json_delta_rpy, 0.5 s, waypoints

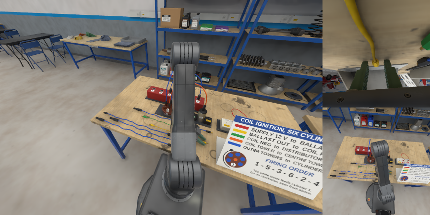R 329 -96 16, 0 -81 -59, 100 -1 0, 27. Base. Head 22 44. Camera -93 31 658, 67 26 -70, 37 -93 0

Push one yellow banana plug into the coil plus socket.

{"arm": {"position": {"x": 0.5, "y": 0.4, "z": 2.3}, "rotation": {"roll": 0.0, "pitch": -0.1, "yaw": 0.0}, "grip": 0.00}, "base": {"forward": 0.0, "left": -0.2, "turn_left": 0.0}}
